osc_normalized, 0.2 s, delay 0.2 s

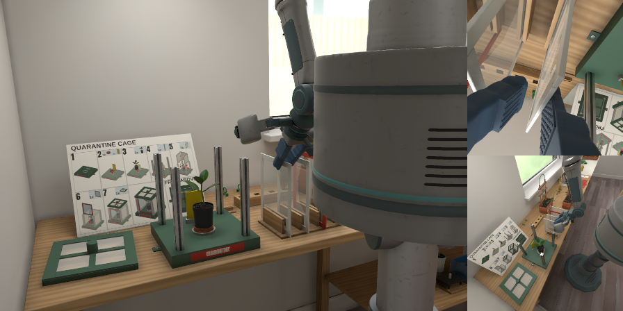R 439 191 217, 57 27 -78, -43 90 0, 20. Base. Camera -646 294 477, 98 3 -21, 2 -100 -3

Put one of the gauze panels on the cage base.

[0.000, -0.003, 0.000, 0.000, 0.000, 0.000, 0.99, 0.000, 0.000, 0.000]
